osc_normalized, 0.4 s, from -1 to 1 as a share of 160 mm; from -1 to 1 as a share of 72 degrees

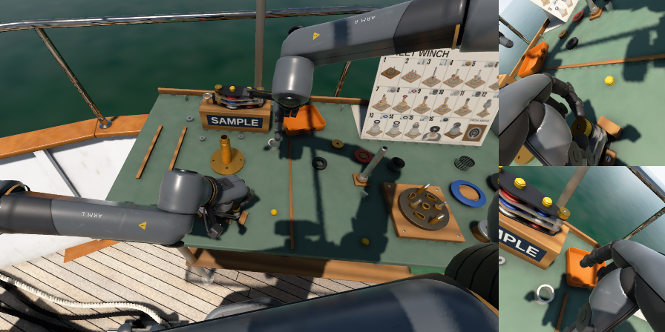R 582 -186 163, 0 0 -100, 91 -42 0, 71, tips 17 -13 122, 29 105 124, 6 44 75, -13 40 67. L 389 -19 60, 1 3 -100, -53 84 2, 7, tips 16 -30 107, 25 -64 109, 6 -44 68, -13 -40 60. Base. Head -10 54. Camera 123 -12 610, 58 -10 -81, -17 -99 0

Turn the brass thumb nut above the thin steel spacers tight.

[0.000, 0.000, 0.000, 0.000, 0.000, 0.000, -0.47, 0.000, 0.000, 0.000, 0.000, 0.000, 0.000, 0.000, 0.000, 0.000, 0.000, 0.000, 0.000, 0.007, -0.008, 0.023, -0.009, 0.002, -0.378, 0.82, -0.024, 0.118, 0.053, 0.006, -0.114, 0.061, 0.000, 0.000, 0.011, 0.000, 0.000, 0.011, 0.000, 0.000, 0.000, 0.000, 0.000]
